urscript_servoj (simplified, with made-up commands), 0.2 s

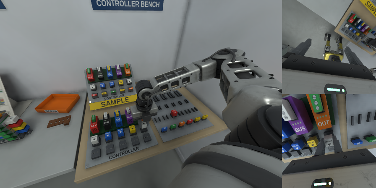R joints 93 61 -112 125 -100 73 83, 344 -233 50, 0 0 -100, -31 -95 0, 25. L joints 158 30 -124 84 -36 105 -136, 364 174 472, 0 0 -100, 0 -100 0, 110. Torso joints 396. Base. Head -36 38. Camera 110 -50 476, 64 -46 -62, -58 -81 0
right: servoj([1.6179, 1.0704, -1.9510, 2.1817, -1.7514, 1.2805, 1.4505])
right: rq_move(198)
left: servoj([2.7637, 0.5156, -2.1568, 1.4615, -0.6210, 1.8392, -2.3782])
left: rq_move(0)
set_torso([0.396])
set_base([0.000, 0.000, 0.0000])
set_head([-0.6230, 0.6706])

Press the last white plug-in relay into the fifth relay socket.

right: servoj([1.6132, 1.0726, -1.9533, 2.1813, -1.7571, 1.2769, 1.4490])
right: rq_move(255)
